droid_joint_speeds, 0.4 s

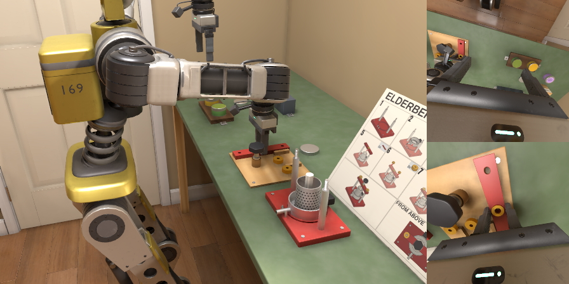R joints 80 -2 -108 69 87 -70 75, 437 63 828, 0 0 -100, 2 100 0, 32. L joints -21 122 36 129 120 -80 52, 314 253 1095, 0 0 -100, 0 100 0, 110. Torso joints 437. Base. Camera 6 -936 1417, 24 85 -46, 96 -28 -3

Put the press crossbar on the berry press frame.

[0.24, 0.07, 0.08, 0.19, 0.16, -0.14, 0.01, 1.00, 0.00, 0.00, 0.00, 0.00, 0.00, 0.00, 0.00, 0.00, -0.001, 0.000, 0.000, 0.000]
